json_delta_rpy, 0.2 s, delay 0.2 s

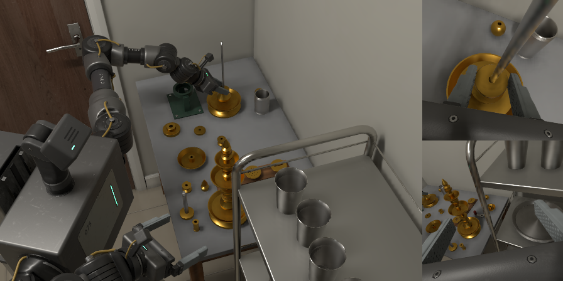R 392 -89 1209, 51 79 -35, 85 -53 5, 110. L 270 766 861, 58 44 -68, 61 -80 0, 44. Base. Camera 626 -594 2112, -20 64 -74, 97 24 -5

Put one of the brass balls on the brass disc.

{"left": {"position": {"x": 0.0, "y": -0.1, "z": -0.5}, "grip": 0.59}}
